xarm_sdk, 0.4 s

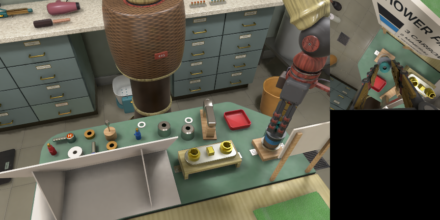R 743 162 135, 1 0 -100, 47 -88 1, 42. Base. Camera 1041 -315 682, -65 25 -72, 39 92 -3
arm.set_servo_cartesian([742.9, 161.8, 134.8, 179.7, -0.2, 27.9])
arm.set_gripper_position(272)
base.move(0.0, 0.0, 0.0)

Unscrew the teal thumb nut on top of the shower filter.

arm.set_servo_cartesian([742.2, 162.2, 135.5, 179.6, -0.1, 26.6])
arm.set_gripper_position(131)
base.move(0.2, 0.1, 0.0)
